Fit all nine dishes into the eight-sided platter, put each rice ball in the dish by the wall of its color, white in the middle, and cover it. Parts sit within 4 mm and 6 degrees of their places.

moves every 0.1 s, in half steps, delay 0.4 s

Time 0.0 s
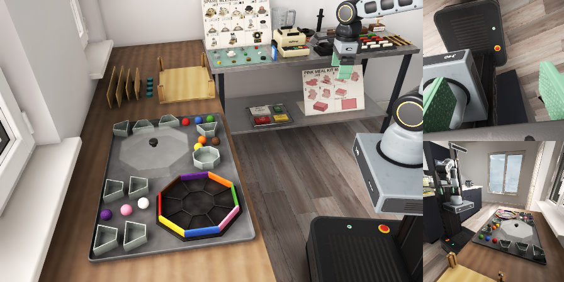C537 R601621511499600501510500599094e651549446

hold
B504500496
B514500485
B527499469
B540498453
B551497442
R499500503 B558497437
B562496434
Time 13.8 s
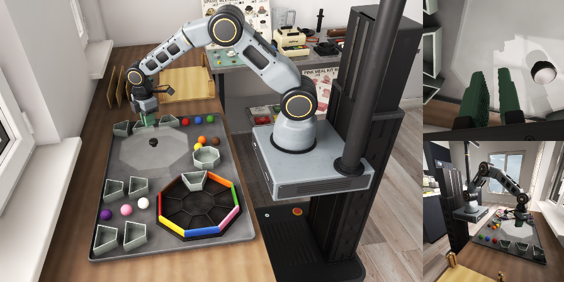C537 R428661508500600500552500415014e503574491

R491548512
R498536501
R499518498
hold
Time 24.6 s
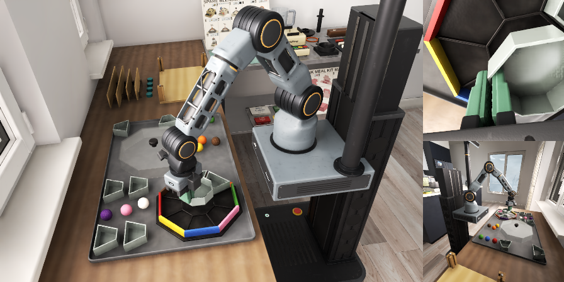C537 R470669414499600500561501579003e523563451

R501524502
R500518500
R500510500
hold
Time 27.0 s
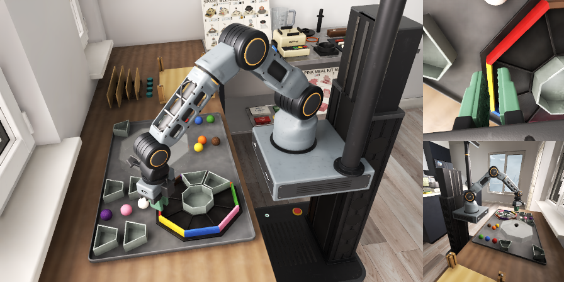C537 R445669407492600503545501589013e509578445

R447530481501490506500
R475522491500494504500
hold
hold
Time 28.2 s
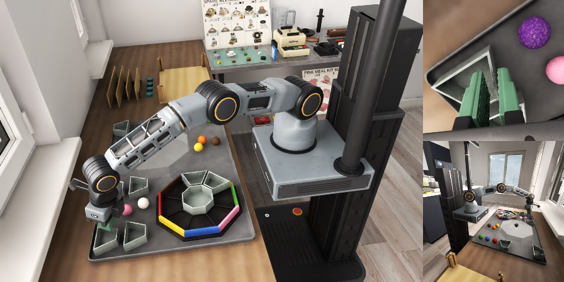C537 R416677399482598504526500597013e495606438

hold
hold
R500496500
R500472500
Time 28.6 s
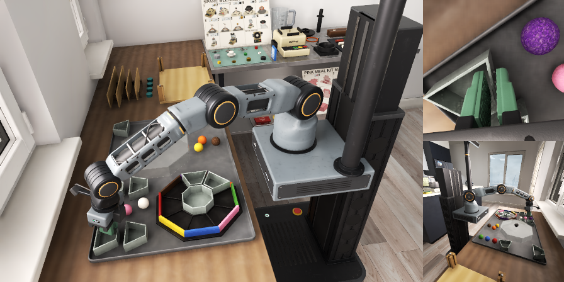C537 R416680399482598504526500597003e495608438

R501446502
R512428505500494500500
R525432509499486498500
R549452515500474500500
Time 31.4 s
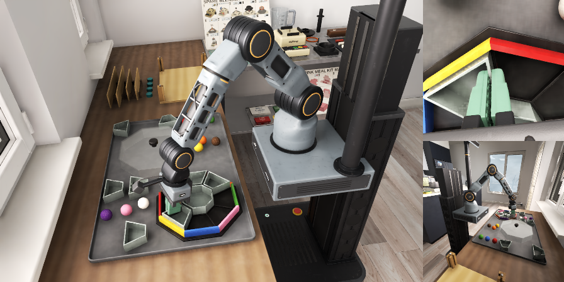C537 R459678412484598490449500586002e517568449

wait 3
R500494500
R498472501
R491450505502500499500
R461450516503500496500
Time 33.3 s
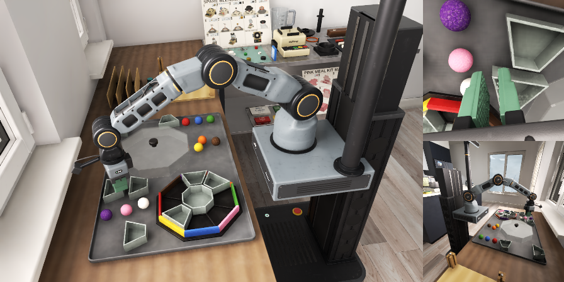C537 R415670430499600499450501586014e492595456

hold
R500502500
R499512498
R499524498
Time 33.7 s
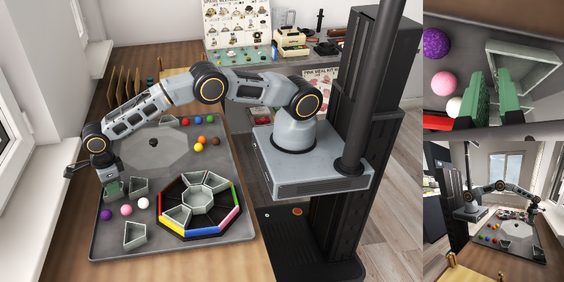C537 R412674432499600500450500587014e490599456

R500528500
R500524500500500500486
R500516500
R500506500
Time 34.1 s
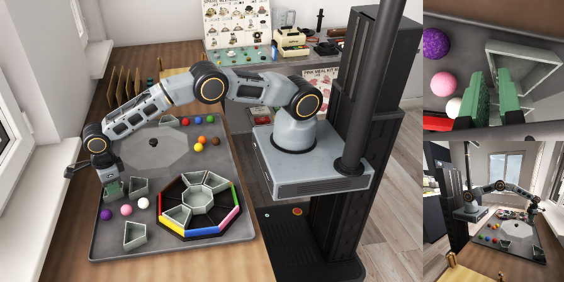C537 R412675432499600500450500587014e490599455

hold
hold
hold
R500494500
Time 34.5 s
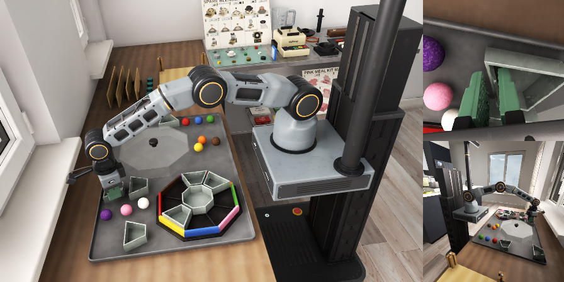C537 R412680431499600500450500587007e489602455

R500472500
R500448500
R506434499500496500500
R518434495500488500500
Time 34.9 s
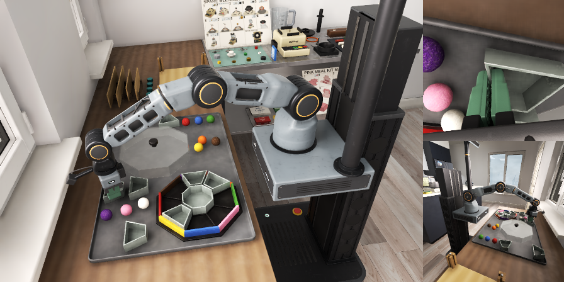C537 R412680432499600500450500587002e489602455

R550448482500470500500
R584470470500452500500
R604488465499440498500
R612496462501434497500
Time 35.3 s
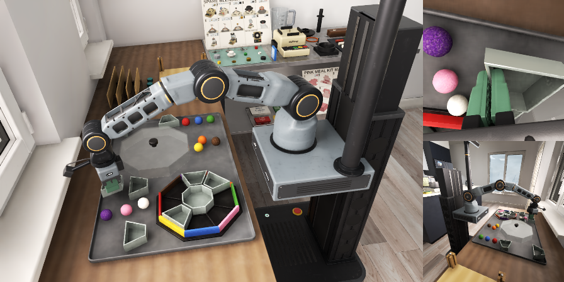C537 R413669431499600500448500585002e492594456

R614498463502430499500
R618498461500430500500
R615500461499432498500
R613500462501432497500
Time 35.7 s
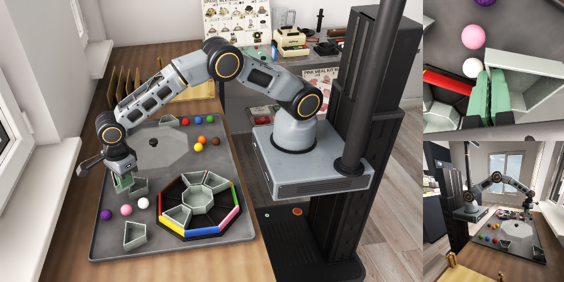C537 R430664425499600499421500561002e504577454

R613500462502432499500
R613500462500432500500
R607504463499434498500
R597510466499440498500
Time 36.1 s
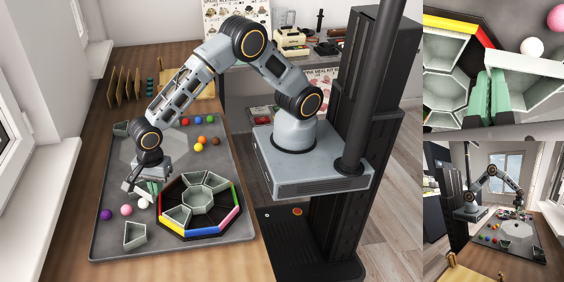C537 R455664416499600499401499514002e518565452

R569522476500458500500
R543530486500476500500
R517522493499488498500
R505508497
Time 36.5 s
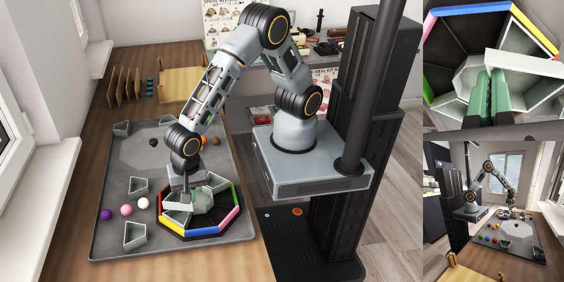C537 R479664408499600500406499465002e529560450

hold
hold
R499518498
R499534498
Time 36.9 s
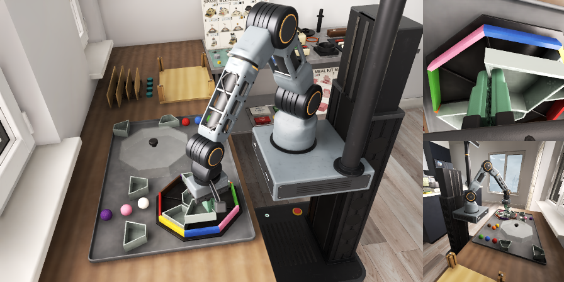C537 R487669405500600499414500449002e530560448

R499538498
R500530500
R500524500
R500518500
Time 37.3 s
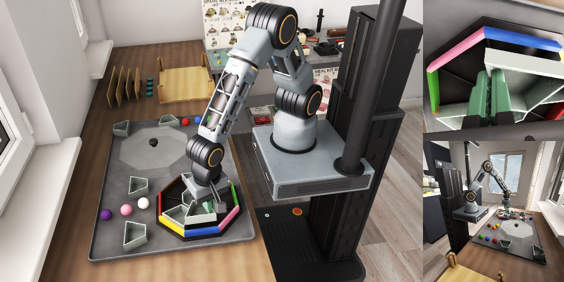C537 R487672405500600499414500450002e529562447

R500510500
hold
hold
R500500500500500500512
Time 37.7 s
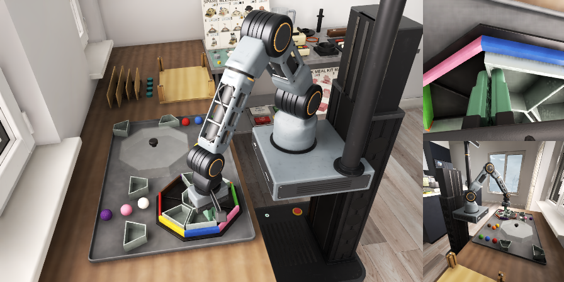C537 R487678404500600499414500450002e526564444

hold
hold
hold
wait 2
R498488501
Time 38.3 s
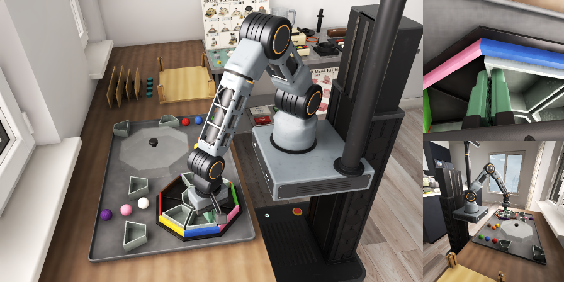C537 R487679404500600499414499450002e526565444

R496464502
R478452496500504500500
R449458489500510500500
R418474483500516500500
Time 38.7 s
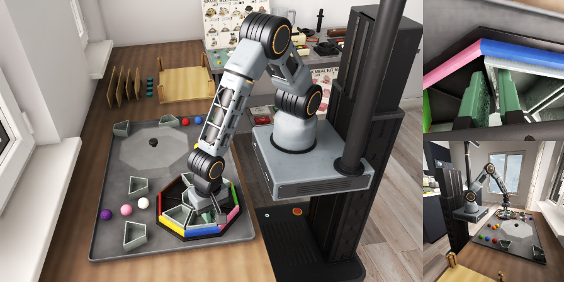C537 R487679404500600499414499450014e526564444

R401488481500520500500
R394498480500522500500
R391500479500522500500
R388500478501522502500
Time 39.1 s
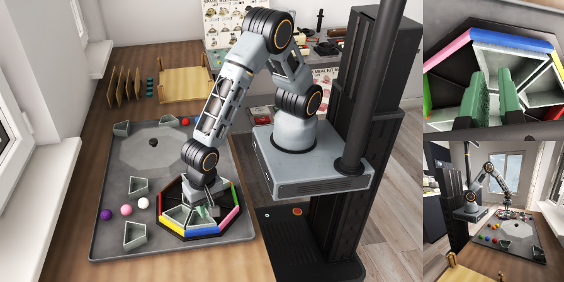C537 R479670403500600499411499454014e525564446

R390500478501522502500
R393504478500520500500
R398510480498520501500
R419518485499516503500
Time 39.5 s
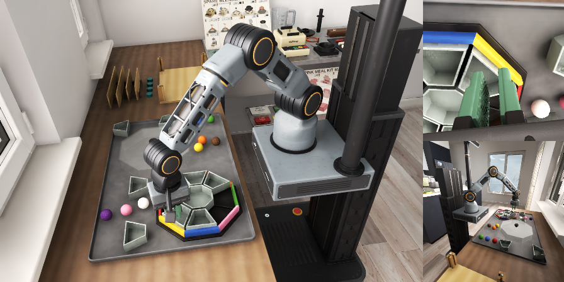C537 R456669399500600499405500469014e512576442

R449528489499510503500
R474526494
R491514496500502500500
hold
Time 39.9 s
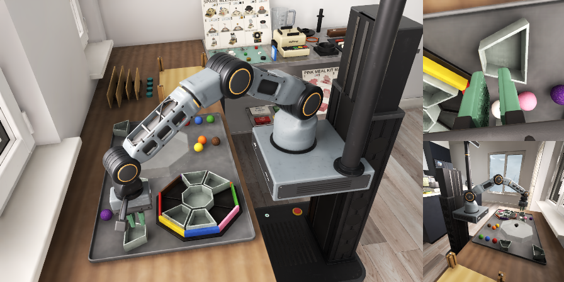C537 R434670395500600499401500484014e500594439

R500500500
hold
hold
R500510500
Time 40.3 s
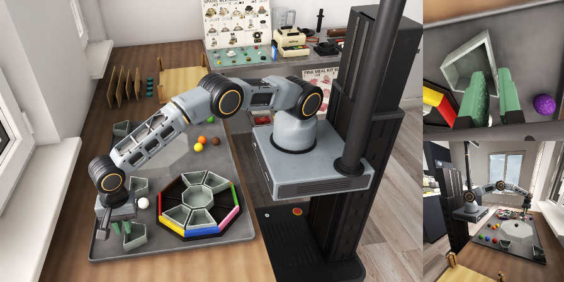C537 R429674394500600500401500487014e498600438

R500522500
R500526500
R500522500500500500486
R500512500
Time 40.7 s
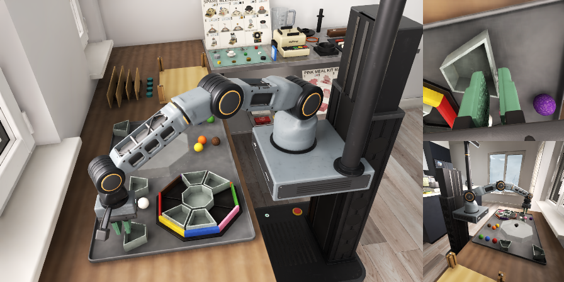C537 R429674394499600500401499487014e498600438

hold
hold
hold
hold
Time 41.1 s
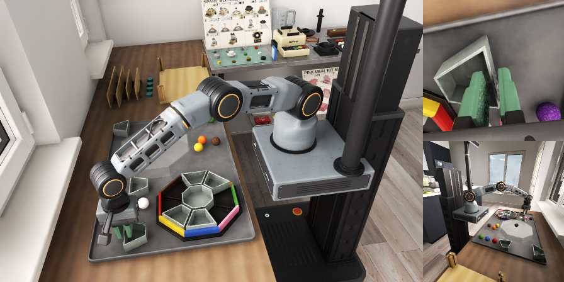C537 R429679394499600500401499487014e497603437

R500494500
R500470500
R501444502
R508428511
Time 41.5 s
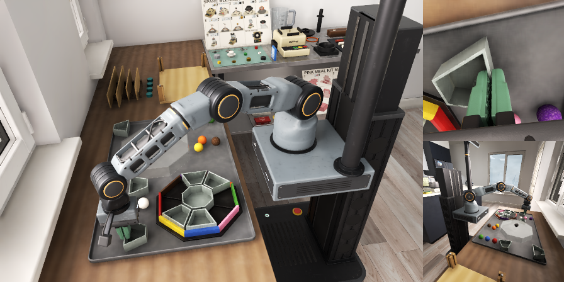C537 R429680394499600500401499487002e497603437

R520432525
R544452551
R564474577
R574494590
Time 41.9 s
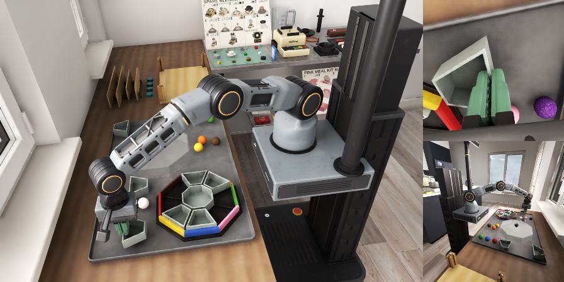C537 R429672394499600499401499487002e499596439

R574506592
R559520571
R538530545
R518526520
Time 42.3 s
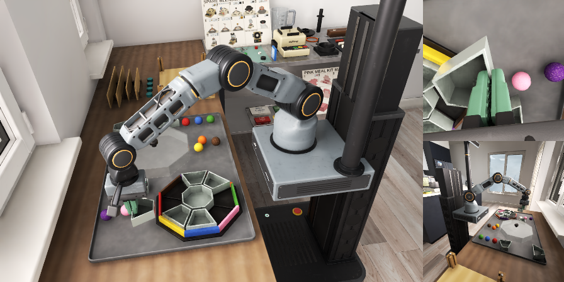C537 R439663407499600499401499487002e508576448

R506510506
hold
hold
R499516503500498500500
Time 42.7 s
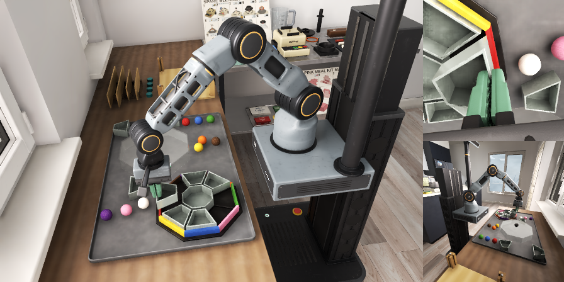C537 R450668420499600500401499487002e512569453

R500534504
R500538504
R501530502
R501526502
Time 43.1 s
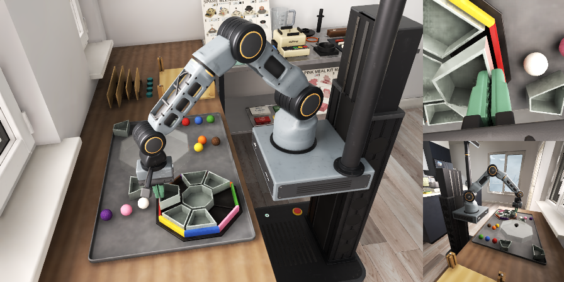C537 R450669420499600500401499486002e512570452

R500520500
R500510500
hold
hold
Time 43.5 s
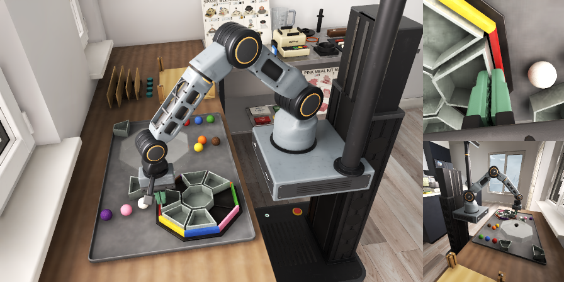C537 R451677421499600500401499486002e509573451

R500500500500500500512
hold
hold
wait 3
R500496500
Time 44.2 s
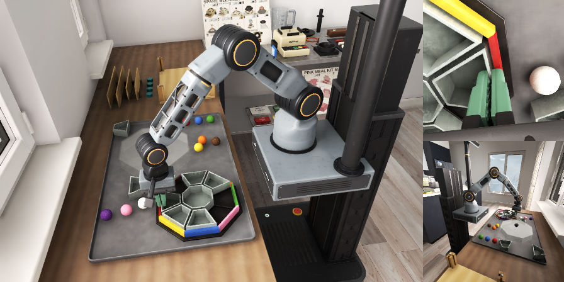C537 R450678421499600500401499486002e509573451

R498476501
R492458507
R468456522
R441466539
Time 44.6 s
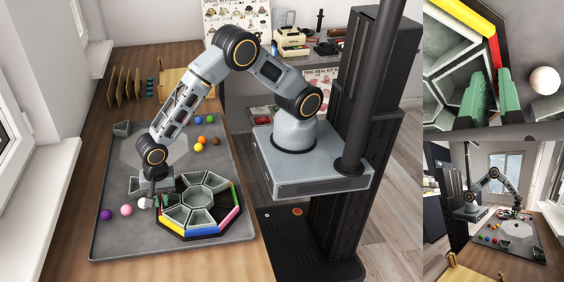C537 R450678421499600500401499486014e509573451

R421482552
R415496557
R417506556
R425512550500502500500
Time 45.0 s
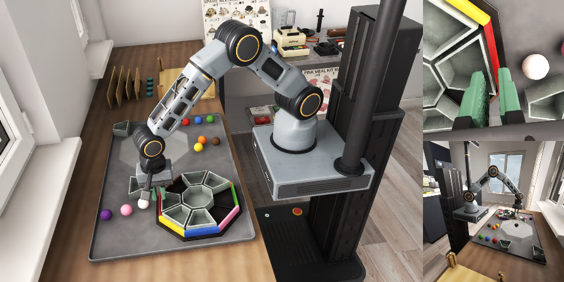C537 R446670424499600500401499486014e509572454

R447522536
R470530521
R489520508
R496506502
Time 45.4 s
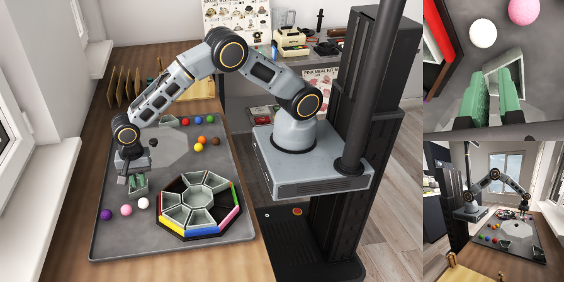C537 R429670436500600500401499486014e499581459

hold
hold
R500512500
R500522500
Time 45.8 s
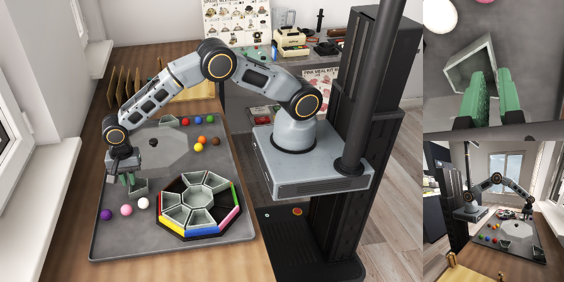C537 R423674440500600500401500487014e496585460

R500526500
R500522500500500500486
hold
R500504500
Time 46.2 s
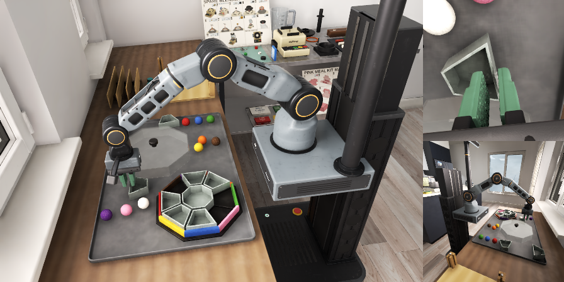C537 R423676440499600500401499487014e495586460

hold
hold
hold
R500496500
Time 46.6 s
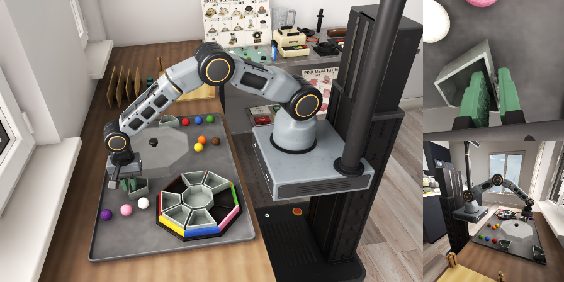C537 R423679440499600500401499487010e494587459

R500476500
R500452500
R504436500500502500500
R512434501500508500500
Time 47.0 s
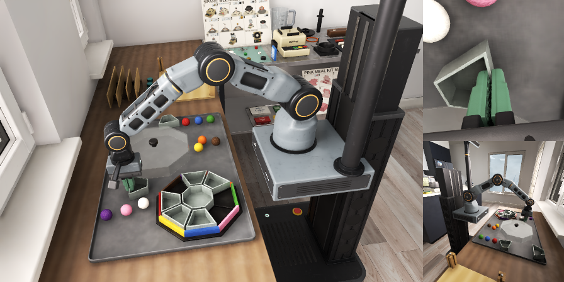C537 R423679440499600500401499487002e494587459

R540448499500528500500
R571468500500548500500
R590484502500558500500
R594494501499564498500
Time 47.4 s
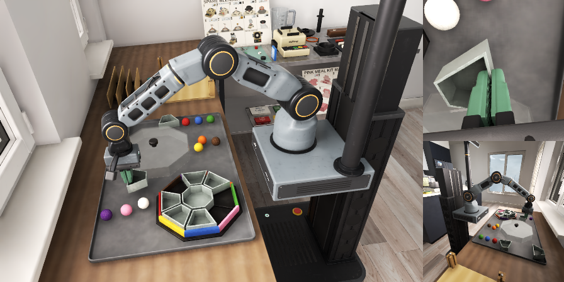C537 R424667440499600500401499489002e498581460

R594504501499564498500
R587512501499560498500
R564522502499544498500
R538528500502526499500
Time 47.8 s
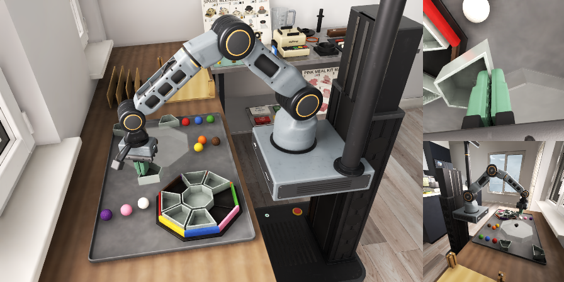C537 R441663440499600499405499530002e510568462

R516520500502512499500
hold
hold
hold
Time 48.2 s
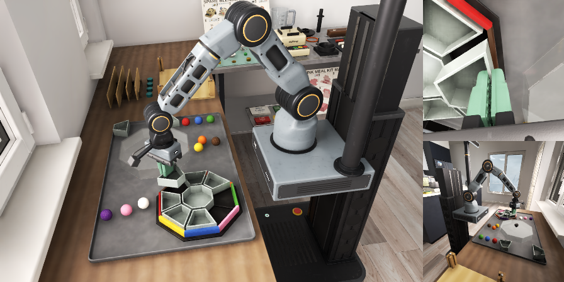C537 R455667440499600500420499559002e517563462

R500518500
R500534500
R500538500
R500530500
R501524502
